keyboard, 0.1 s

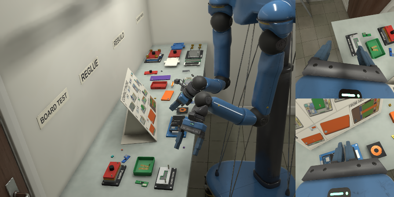R 40 835 1458, -65 71 26, 36 0 93, 12. L 68 796 1024, -43 71 -56, -79 0 61, 80. Base. Camera 937, -6 46 88, 99 12 0

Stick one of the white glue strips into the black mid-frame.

R> f9 s15 q2 x3
